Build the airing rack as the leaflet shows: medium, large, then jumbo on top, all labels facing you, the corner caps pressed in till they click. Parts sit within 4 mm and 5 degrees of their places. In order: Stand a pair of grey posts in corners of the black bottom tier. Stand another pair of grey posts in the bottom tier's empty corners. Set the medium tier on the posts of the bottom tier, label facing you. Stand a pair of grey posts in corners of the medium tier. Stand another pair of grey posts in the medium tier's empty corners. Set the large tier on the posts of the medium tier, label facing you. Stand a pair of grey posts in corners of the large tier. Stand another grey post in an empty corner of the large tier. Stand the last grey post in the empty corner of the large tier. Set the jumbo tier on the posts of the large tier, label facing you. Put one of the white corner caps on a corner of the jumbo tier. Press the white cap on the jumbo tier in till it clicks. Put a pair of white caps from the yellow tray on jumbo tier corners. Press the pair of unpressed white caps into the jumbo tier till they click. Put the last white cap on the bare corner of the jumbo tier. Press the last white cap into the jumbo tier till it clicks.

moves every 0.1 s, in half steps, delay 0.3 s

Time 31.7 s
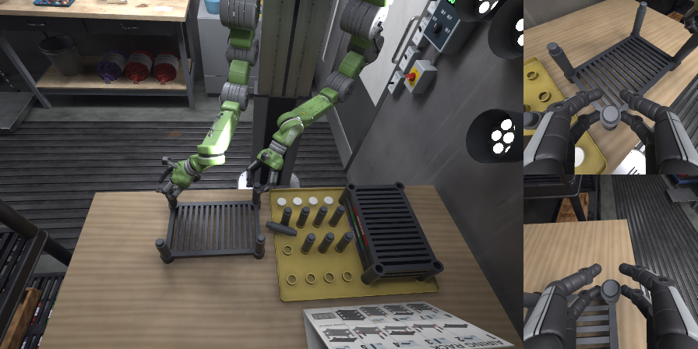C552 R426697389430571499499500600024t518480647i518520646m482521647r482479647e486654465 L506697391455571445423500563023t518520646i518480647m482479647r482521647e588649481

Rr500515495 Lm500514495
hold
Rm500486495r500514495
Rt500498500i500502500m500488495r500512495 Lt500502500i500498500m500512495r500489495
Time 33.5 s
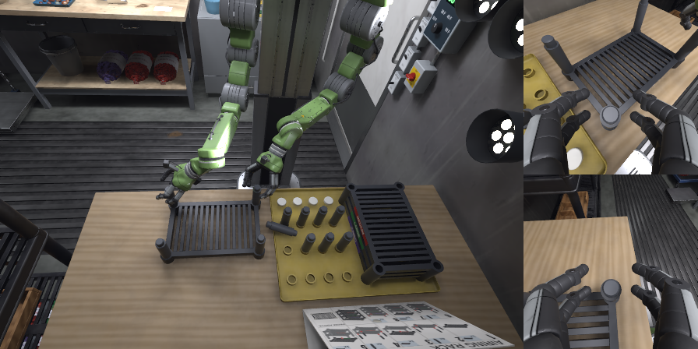C552 R426700389430571499499500600061t518461647i518538646m482539646r482461647e486655465 L506701391455571446423500563061t518539647i518462647m482461647r482538646e588650481

R499440496502508469500 L512456506501498504500
R505450489504508465500 L523464511
R518462474504510462500 L544468520496498501500
R531470458503512463500 L564470530493498500500e545498551
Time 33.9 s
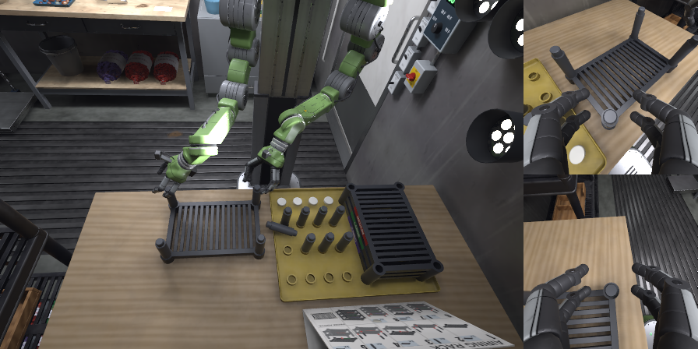C552 R426689389439579501501499600061t518461647i518538646m482539646r482461647e485651463 L507692392454571446423498563061t518539647i518462647m482461647r482538646e589648481

R546478444503512463500e474444427 L574476537491496502500e552510564
R555484437503512463500e477440425 L576486539492496503500e550512568
R562484432503512463500 L566494533494498505500
R565486433503512463500 L551498525495498504500
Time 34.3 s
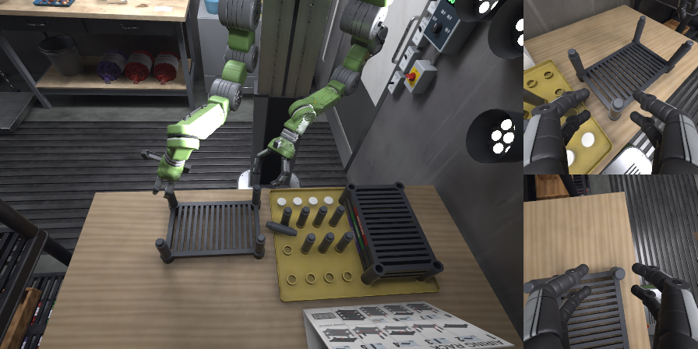C552 R431682382463592507508495600061t518461647i518538646m482539646r482461647e479642451 L517686396454568443422499562061t518539647i518462647m482461647r482538646e595646489

R566484434503512463500 L532500516
R567484436503510463500 L517502510
R568482440503510463500 L508500504498500501500
R569480445501510464500 L505498504
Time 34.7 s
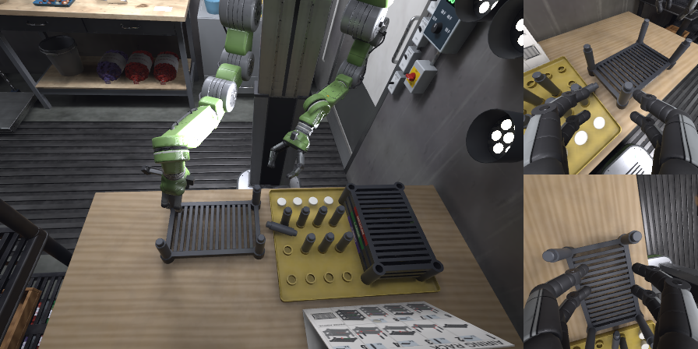C552 R445679368490599513515489598061t518461647i518538646m482539646r482461647e475630434 L530684402454565439420500561061t518539647i518462647m482461647r482538646e604646502

R568480450501512464500
R563480454502512466500
R550484466500508473500
R533490478499506481500
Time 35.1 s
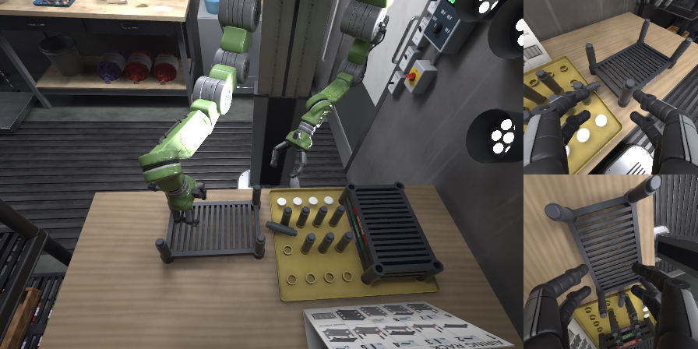C552 R460675355517597516518481596061t518461647i518538646m482539646r482461647e472620421 L531684403454564439420500561061t518539647i518462647m482461647r482538646e605646504

R518496491499504488500
R508498497
hold
L501500502
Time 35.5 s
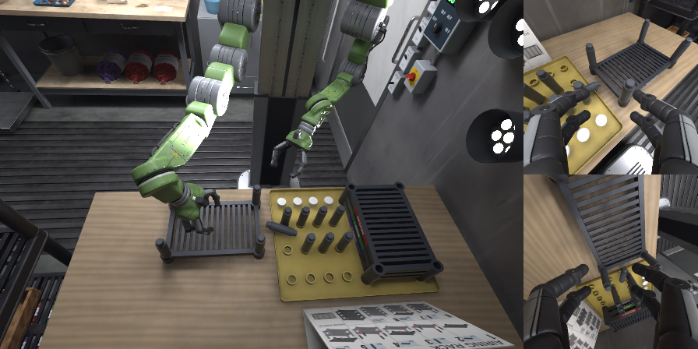C552 R470672348535592516520476595061t518461647i518538646m482539646r482461647e470615413 L531684403454564439420500561061t518539647i518462647m482461647r482538646e605646504

hold
hold
B500501501
B501506508
B503515521
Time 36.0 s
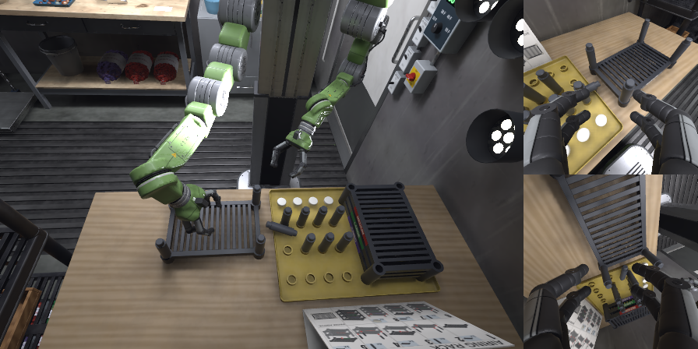C552 R471672347536592515520476595061t518461647i518538646m482539646r482461647e469615412 L531684403454564439420500561061t518539647i518462647m482461647r482538646e605646504

R507496502500500500500 B506526537
B507536551
B508543562
B509548568
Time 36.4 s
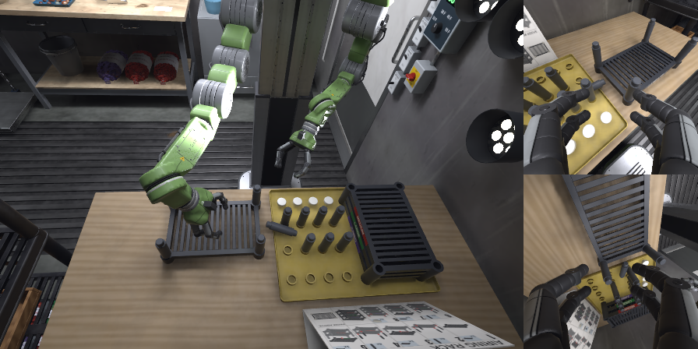C552 R479673344536592517516476596061t518461647i518538646m482539646r482461647e475615410 L538684402457564437418501557061t518539647i518462647m482461647r482538646e608646506

B509551572
B508550571
B508546567
B507540559
